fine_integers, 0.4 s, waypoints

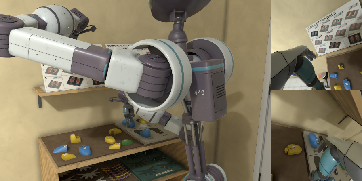R 604 -361 105, -7 -4 -100, 50 -86 0, 58, tips 21 4 153, 21 111 155, 8 54 92. L 648 67 520, 0 0 -100, -100 0 0, 119, tips 22 14 152, 30 -130 154, 6 -130 154. Camera -485 877 688, 63 -75 -22, -77 -64 0
60382,-36094,10530,30076,8120,-1285,5763,2123,450,15343,2093,11124,15468,804,5382,9247,64834,6663,52014,-22211,22200,8,11900,2151,1359,15192,2992,-12963,15359,582,-13016,15447

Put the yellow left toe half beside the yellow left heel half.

66233,-33845,10519,25604,13640,-5312,5747,2130,459,15346,2096,11142,15468,802,5383,9259,64850,6672,51992,-22221,22214,0,11900,2151,1359,15192,2991,-12962,15359,582,-13015,15447
